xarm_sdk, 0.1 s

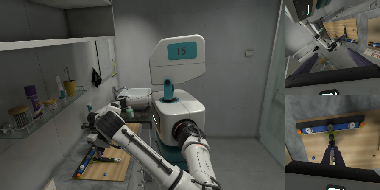R 486 -149 64, 0 0 -100, -50 -86 0, 15. L 381 171 423, 16 -86 -48, 39 50 -77, 128. Base. Camera 296 804 765, -11 -94 -33, -99 13 -7
right.set_servo_cartesian([485.9, -149.1, 63.8, 180.0, -0.2, -30.2])
right.set_gripper_position(98)
left.set_servo_cartesian([380.9, 170.5, 423.4, -121.8, 24.7, 176.1])
left.set_gripper_position(850)
base.move(0.0, 0.0, 0.0)

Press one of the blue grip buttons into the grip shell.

right.set_servo_cartesian([485.9, -149.1, 61.1, 180.0, -0.2, -30.2])
right.set_gripper_position(52)
left.set_servo_cartesian([380.9, 170.5, 423.5, -121.8, 24.7, 176.1])
